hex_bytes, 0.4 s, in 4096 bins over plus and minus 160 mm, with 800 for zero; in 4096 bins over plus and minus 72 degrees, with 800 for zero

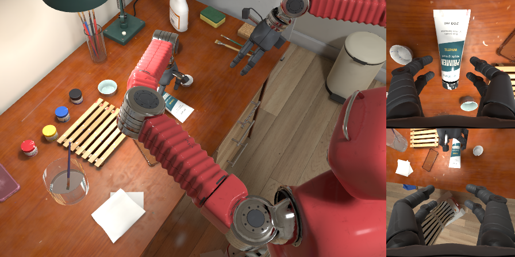R 180 822 788, -43 90 -6, 40 25 88, 60, tips 18 -38 147, 18 38 147, -18 38 147, -18 -38 147. L -56 1059 857, -3 100 2, -56 0 -83, 72, tips 18 45 147, 18 -43 146, -18 -43 146, -18 43 146. Camera 1122, 3 83 55, 100 -4 0

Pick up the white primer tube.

80080080080080080084C8008008008008008008008008008008008008047FE98980380F8007A480082F80780077D80C80077D80C80087980B
